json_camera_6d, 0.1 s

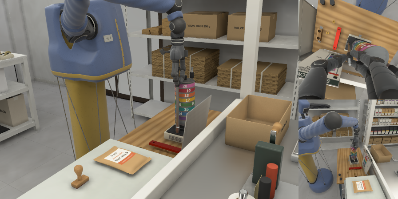R 138 -93 1499, 3 93 36, 34 -35 87, 5, tips 0 -15 176, 15 14 178, -15 11 177. Base. Camera 1556, -4 -93 -36
{"arm": {"position": [0.138, -0.093, 1.499], "rotation": [-0.940, -0.094, 0.326, 0.338, -0.346, 0.875], "gripper": 0.005, "thumb": [0.000, -0.015, 0.176], "index": [0.015, 0.014, 0.178], "middle": [-0.015, 0.011, 0.177]}, "base": [0.000, 0.000, 0.000]}

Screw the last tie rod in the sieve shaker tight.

{"arm": {"position": [0.137, -0.094, 1.501], "rotation": [-0.727, -0.224, 0.649, 0.686, -0.276, 0.674], "gripper": 0.000, "thumb": [0.000, 0.011, 0.162], "index": [0.015, -0.006, 0.168], "middle": [-0.015, -0.007, 0.168]}, "base": [0.000, 0.000, 0.000]}
